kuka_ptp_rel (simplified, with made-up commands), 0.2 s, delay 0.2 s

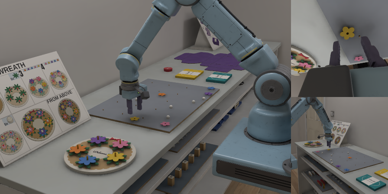R joints -3 40 8 106 -19 40 15, 557 82 55, 0 0 -100, -16 -99 0, 44. Torso joints 493. Base. Camera -142 1138 563, 48 -81 -34, -86 -51 -3

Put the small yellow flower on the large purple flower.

PTP_REL {A1 1.31, A2 0.34, A3 1.74, A4 0.62, A5 -2.11, A6 -0.67, A7 -5.53}
